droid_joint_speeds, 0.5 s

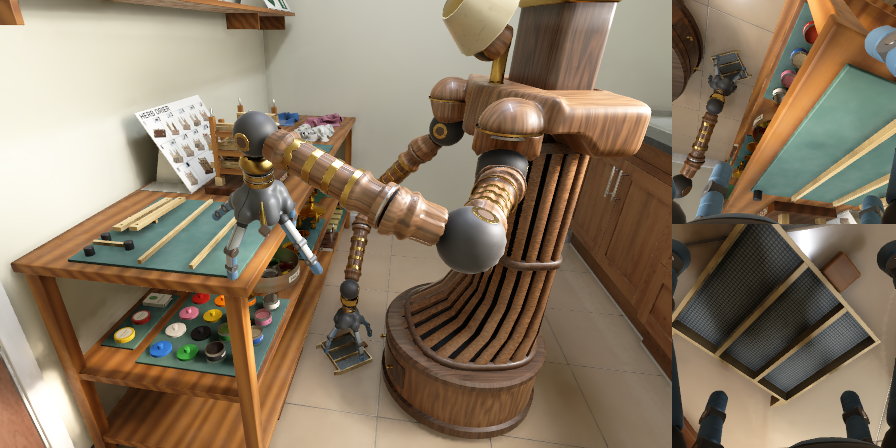R joints 41 45 -135 75 42 -48 -43, 433 -147 64, 0 0 -100, -43 90 0, 195, tips 0 -110 179, 110 0 178, 0 110 179, -110 0 179. L joints 66 90 -71 96 103 -99 -91, 673 405 862, 5 -25 -97, 56 81 -18, 180, tips 0 100 179, 146 0 157, 0 -99 179, -146 0 158. Torso joints 9. Base. Camera 536 1191 1302, -3 -90 -44, -100 3 0

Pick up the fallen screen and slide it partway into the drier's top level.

[-0.03, -0.03, 0.01, -0.08, 0.01, 0.04, -0.03, 0.00, 0.000, 0.000, 0.000, 0.000, 0.000, 0.000, 0.000, 0.000, 0.000, 0.000, 0.000, 0.000, 0.00, 0.00, 0.00, 0.00, 0.00, 0.00, 0.00, 0.08, 0.000, 0.000, 0.000, 0.000, 0.000, 0.000, 0.000, 0.000, 0.000, 0.000, 0.000, 0.000, 0.000, 0.000, 0.000, 0.000]
